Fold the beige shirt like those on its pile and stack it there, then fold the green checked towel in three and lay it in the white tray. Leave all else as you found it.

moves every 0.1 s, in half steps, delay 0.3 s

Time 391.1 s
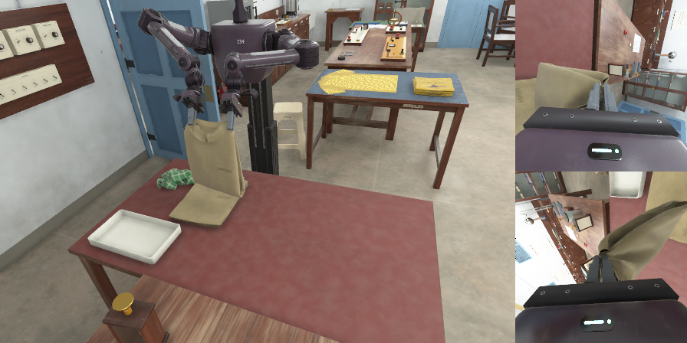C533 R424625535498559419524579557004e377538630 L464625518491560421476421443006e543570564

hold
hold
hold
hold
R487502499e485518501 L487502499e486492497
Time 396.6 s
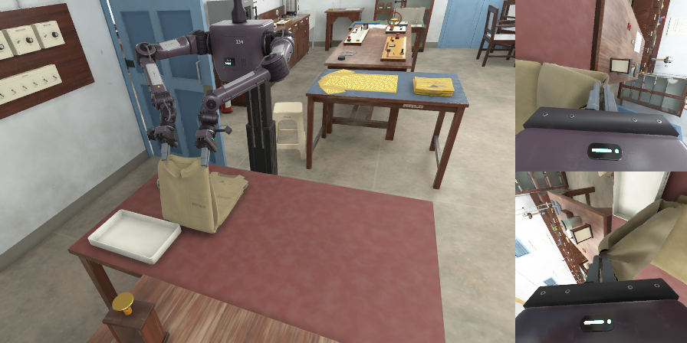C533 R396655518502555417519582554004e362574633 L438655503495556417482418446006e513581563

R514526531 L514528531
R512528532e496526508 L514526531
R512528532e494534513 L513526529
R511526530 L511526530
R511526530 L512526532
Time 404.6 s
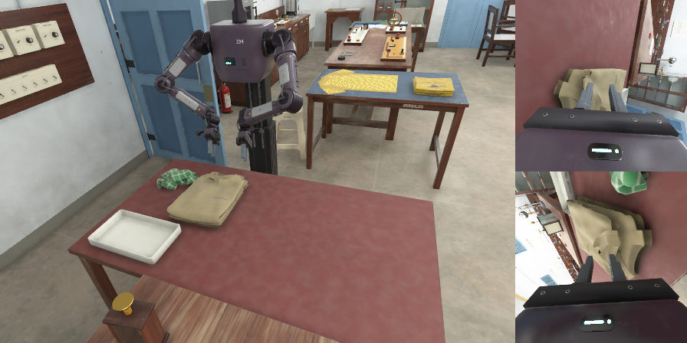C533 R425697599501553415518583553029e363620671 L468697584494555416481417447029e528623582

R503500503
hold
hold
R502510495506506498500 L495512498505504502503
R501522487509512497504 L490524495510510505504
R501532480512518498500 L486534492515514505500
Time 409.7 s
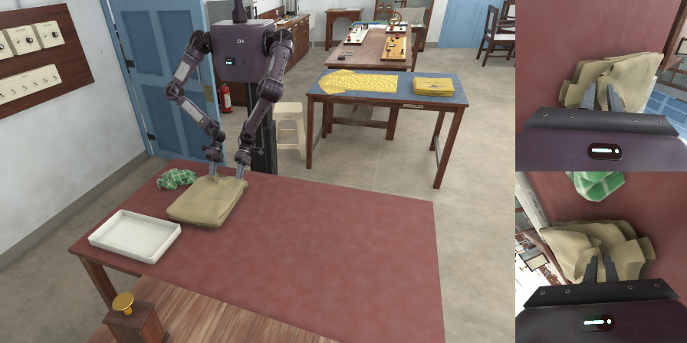C533 R424720584483570431536570562012e375630663 L459720573473571435473429434014e507606572

hold
R501500502500500500495 L499502503500500500493
L499502503500500500493
hold
hold
hold
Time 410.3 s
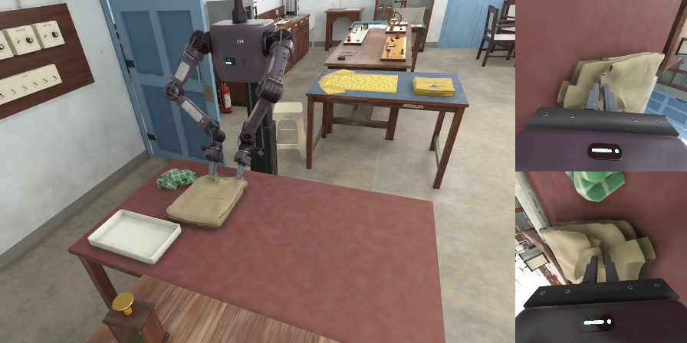C533 R424720584484570431537570562012e375630663 L459720573473571434473429435006e507606572

R501500502498500501503
R501498502498500501495
R503500501500500500500
hold
hold
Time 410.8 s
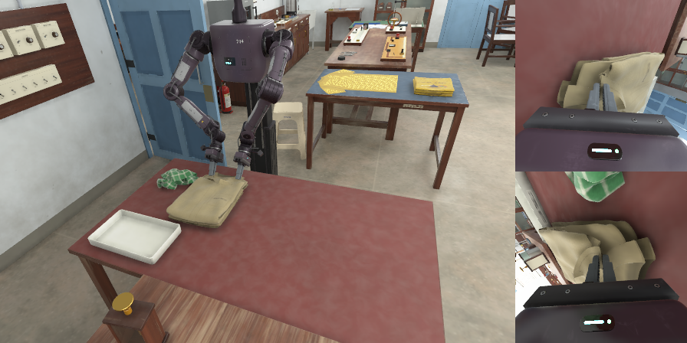C533 R423720584483570430536570561006e375630663 L459720573473570434473429435006e507606572

R501500502
hold
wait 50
R502496506500500500500 L504494505500500500500
R503490509498500501500 L505488509498500501500
R504486511496500501500 L505484509496500501490
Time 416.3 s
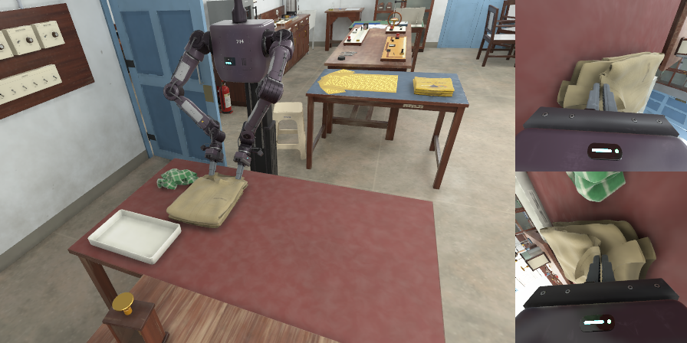C533 R423719584483569430536570561003e375630663 L459720573473570434473429435006e507606572

R504486511496502501500 L505484509496500501500
R503492509 Le508502499
L501496504
R503498501
hold
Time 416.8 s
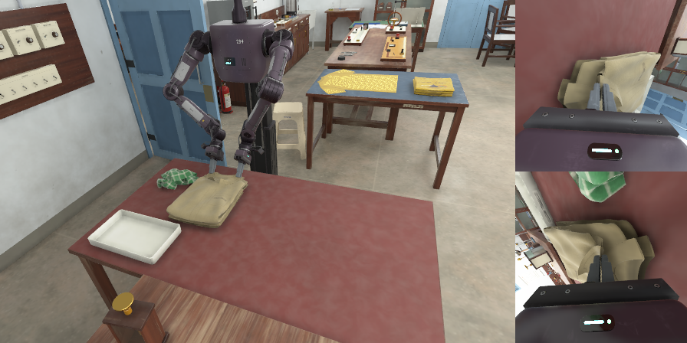C533 R424717586482568429537572559002e375630664 L460717574473568432474427437003e508606572

hold
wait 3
L501500504
hold
hold
hold
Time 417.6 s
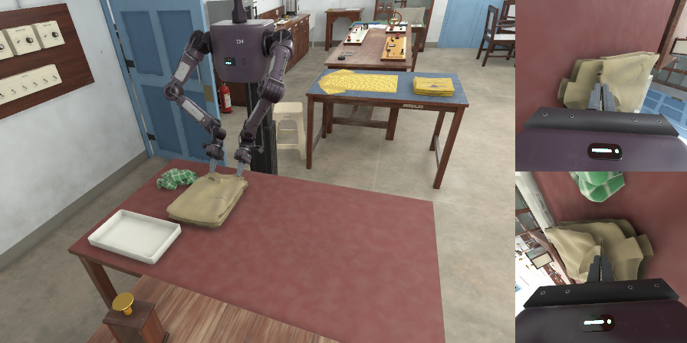C533 R424717586482568429537572559002e375630664 L460717574473568432474427437003e508606572

R503498508497500499500 L505498507497500499500
R505496513495500498500 L507496512495500498500
R506496515492500496500 L507494514495500498500
R506496515494500496500 L507494512494500496500
R506496515495500498500 L507496512494500496500
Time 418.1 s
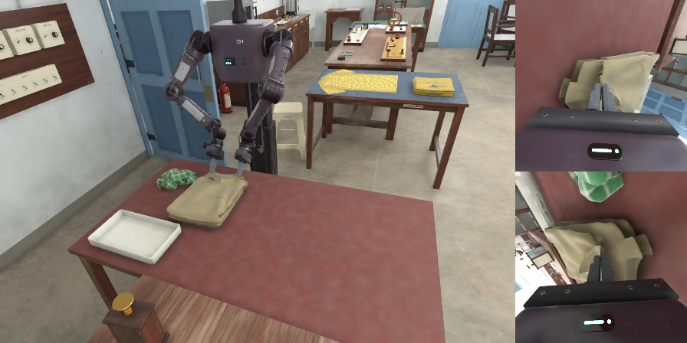C533 R424716587483567427537573558002e374630664 L460717576473568431473426438003e508607572

R505494513495502498500 L507496512494500496500
R505494513494502496500 L506494511494500496500
R506496515494500496500 L507496512495500498500
R506500515495500498500 L507500514495500498500
R505502513496502500500 L507502512495500498500
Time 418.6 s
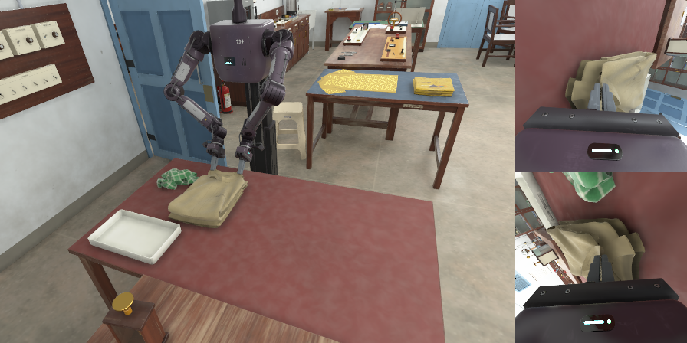C533 R425715591485563424540574554002e375631666 L461715579476565428470424442003e509610574

R505502513496502500500 L507504512495500498500
R505504513496500500500 L505504513495502498500
R506504515496500500500 L505504513496502500500
R506504515496500500500 L507504512496500500500
R503504514496502500500 L507504512495500498500
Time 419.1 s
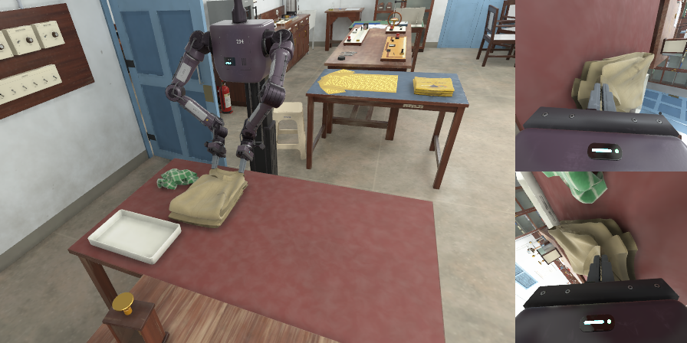C533 R426716594485560422542576550002e376632668 L463716582477562425468422445003e508613576

R503502514e506504498 L507504512495500498500
R503500509497500499500
hold
hold
hold
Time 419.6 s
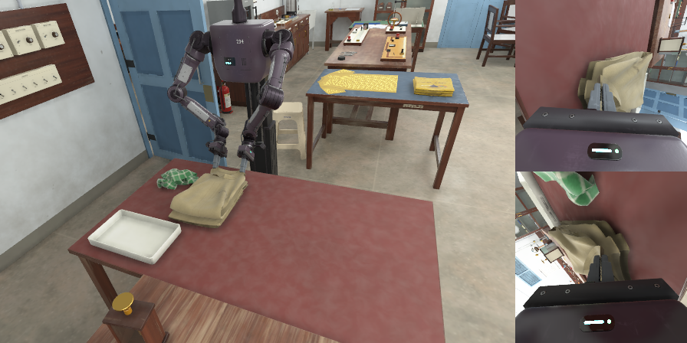C533 R427717597486558420543577548002e378634668 L464718585478560423467421448003e507616578

hold
R501504502 L503504501
R498508501498502501500 L502508499498500501500
R498510501 L501508497
R498510501499500503514 L501508497498500501514
R497504499499500503508 L501502497498500501507
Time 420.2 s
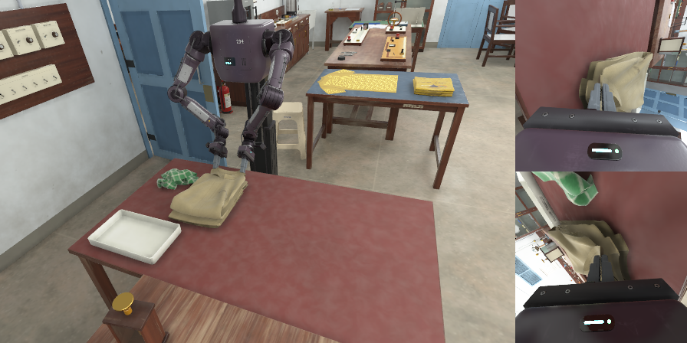C533 R427718597485557419543577547002e378634668 L464719584477559423468421449003e506617579

R495496498500502500517 L500496496500500500516
R494494496 L498494494
R496492495500500500500 L496492495
hold
R503496503500500500510 L503498503498500501505
